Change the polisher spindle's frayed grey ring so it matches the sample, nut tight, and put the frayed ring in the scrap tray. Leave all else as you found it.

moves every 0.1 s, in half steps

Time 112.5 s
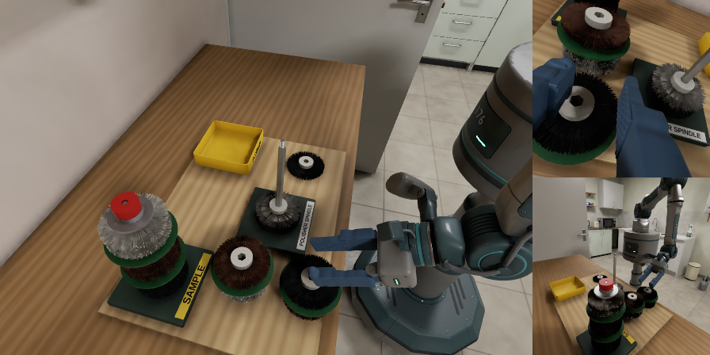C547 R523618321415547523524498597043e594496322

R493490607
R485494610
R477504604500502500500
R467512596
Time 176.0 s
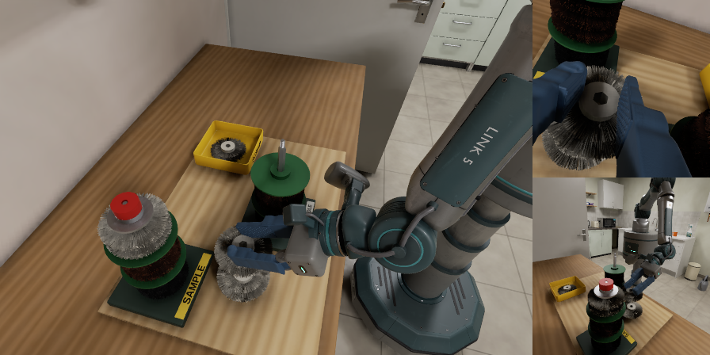C547 R491609322417547529532498595033e585497333

R512402532500496500500
R515402535
R519404542500498500500
R520410548500496500500
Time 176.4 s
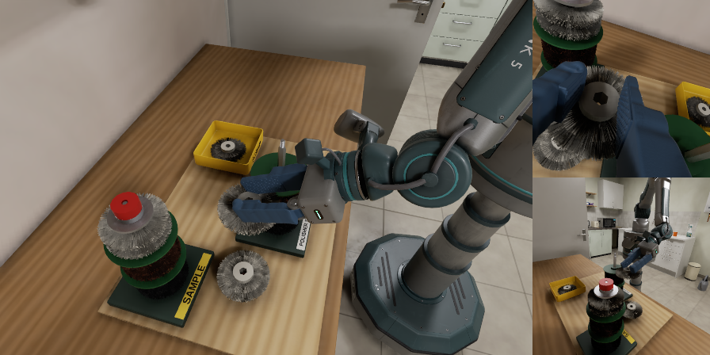C547 R494589330416547526529498596033e590477341

R527418557501496502500
R533430566501496502500
R538450575
R541474582500498500500
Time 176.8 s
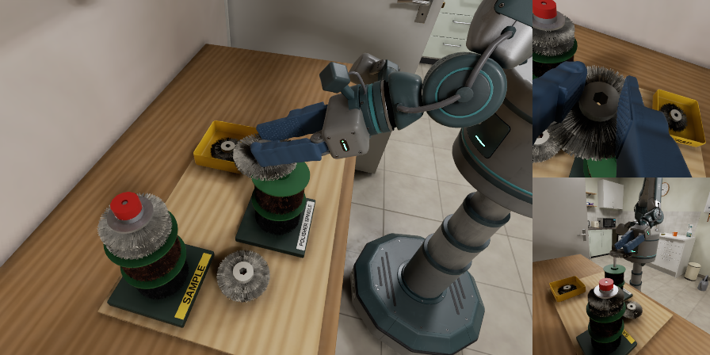C547 R499575341415547523525498597033e597462352

R538498571
R529516551
R517518527
R507508511
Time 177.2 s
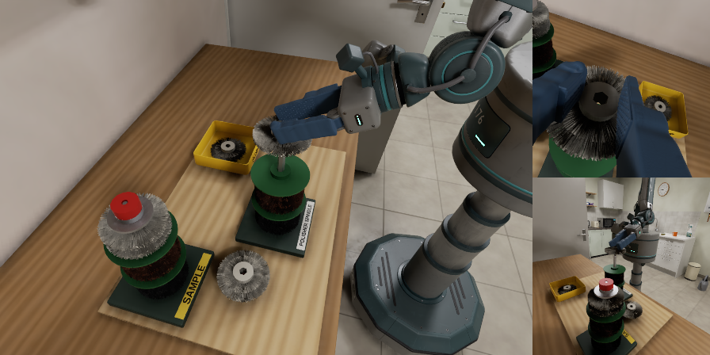C547 R506576354414547522524498597033e597459357

hold
hold
hold
hold
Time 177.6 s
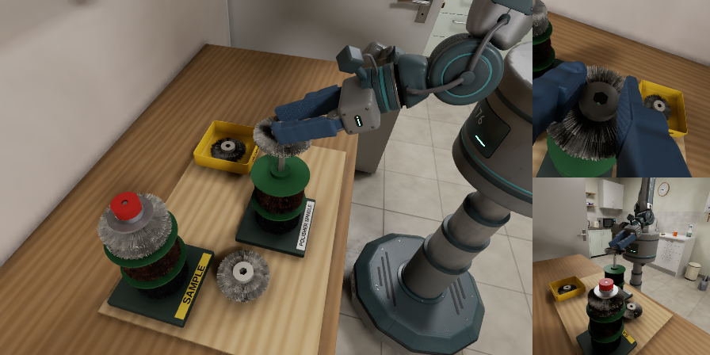C547 R507577355415547523525498597033e597460357

R502512501
R504528501
R502538501
R502544501
